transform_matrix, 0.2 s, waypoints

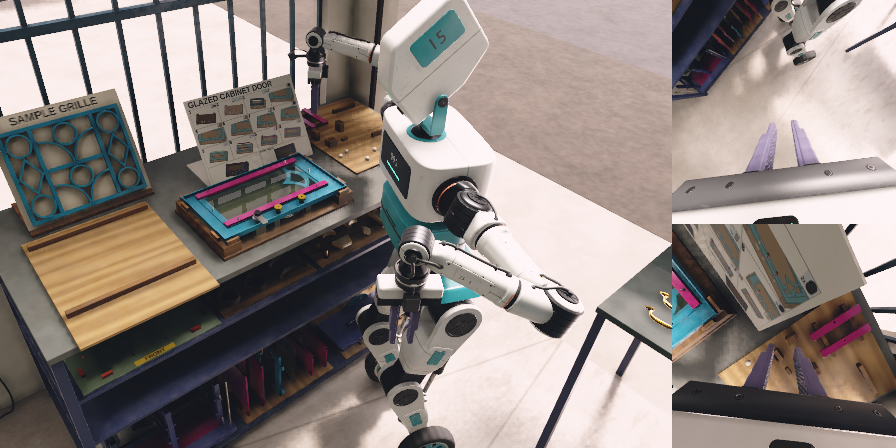R 190 -699 156, 0 1 -100, -31 -95 -1, 36. L 261 419 168, 0 0 -100, -98 22 0, 27. Base. Camera 652 1183 1123, -23 -76 -61, -97 26 4
right matrix: 0.952 -0.308 0.000 0.190 -0.308 -0.951 0.008 -0.699 -0.002 -0.008 -1.000 0.156; gripper: 0.036
left matrix: -0.217 -0.976 -0.003 0.261 -0.976 0.217 -0.003 0.419 0.004 0.002 -1.000 0.168; gripper: 0.027
base: 0.000 0.000 0.000

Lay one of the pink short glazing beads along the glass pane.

right matrix: 0.548 -0.837 0.006 0.186 -0.837 -0.548 -0.003 -0.781 0.005 -0.003 -1.000 0.153
left matrix: -0.214 -0.977 -0.001 0.260 -0.977 0.214 0.001 0.420 -0.001 0.001 -1.000 0.168
